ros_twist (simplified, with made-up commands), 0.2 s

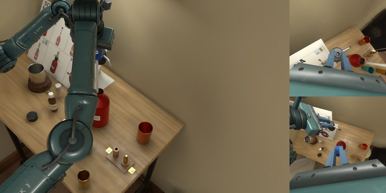R 525 185 1242, 26 34 -90, 78 -62 -1, 12. L 592 324 1127, 53 -24 -81, -42 -91 -1, 19. Base. Camera 274 -410 1792, 41 51 -76, 86 -50 13

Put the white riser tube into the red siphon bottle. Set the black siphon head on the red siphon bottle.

right_twist: {linear: {x: 0.046, y: 0.050, z: -0.094}, angular: {x: 0.03, y: -0.02, z: 0.01}}
right_gripper: {position: 0.006}
left_twist: {linear: {x: 0.000, y: 0.000, z: 0.000}, angular: {x: 0.00, y: 0.00, z: 0.00}}
left_gripper: {position: 0.010}
cmd_vel: {linear: {x: 0.000, y: 0.000}, angular: {z: 0.00}}
